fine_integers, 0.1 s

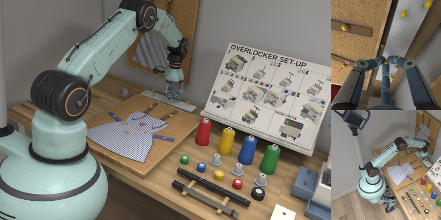R 608 -17 38, -1 0 -100, 97 -24 -1, 6, tips 0 -10 146, 10 7 146, -10 6 147. Base. Camera -525 -574 668, 78 40 -49, 50 -86 9
60768,-1737,3792,-24655,-19362,25,620,0,-976,14617,1018,662,14605,-980,583,14686,0,0,0

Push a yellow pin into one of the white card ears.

61085,-1458,3322,-22836,-21478,47,0,0,-382,14309,-540,144,13737,554,160,13871,8,-2,0
